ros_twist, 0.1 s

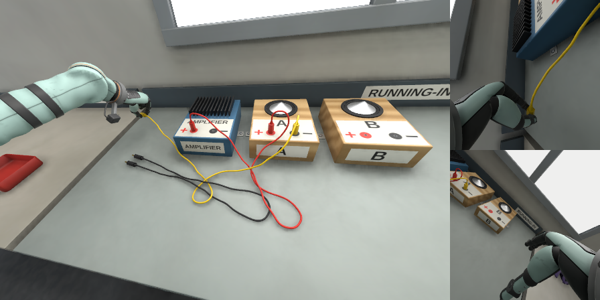R 430 -359 260, 0 0 -100, 100 0 0, 81, tips 13 -10 103, 18 89 104, 3 90 105. L 638 498 80, 22 44 -87, -89 46 0, 3, tips 13 -27 105, 13 -49 106, 5 -37 57. Base. Head 20 25. Camera 256 32 359, 66 31 -69, 32 -94 -11

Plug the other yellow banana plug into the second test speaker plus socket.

right_twist: {linear: {x: 0.000, y: 0.000, z: 0.000}, angular: {x: 0.00, y: 0.00, z: 0.00}}
right_gripper: {position: 0.081}
right_thumb: {thumb_x: 0.000, thumb_y: 0.000, thumb_z: 0.000}
right_index: {index_x: 0.000, index_y: 0.000, index_z: 0.000}
right_middle: {middle_x: 0.000, middle_y: 0.000, middle_z: 0.000}
left_twist: {linear: {x: 0.004, y: -0.009, z: 0.019}, angular: {x: 0.00, y: 0.00, z: 0.00}}
left_gripper: {position: 0.000}
left_thumb: {thumb_x: -0.001, thumb_y: -0.019, thumb_z: -0.003}
left_index: {index_x: 0.000, index_y: 0.000, index_z: 0.000}
left_middle: {middle_x: 0.000, middle_y: 0.000, middle_z: 0.000}
cmd_vel: {linear: {x: 0.000, y: 0.000}, angular: {z: 0.00}}
head: {pan: 0.00, tilt: 0.00}
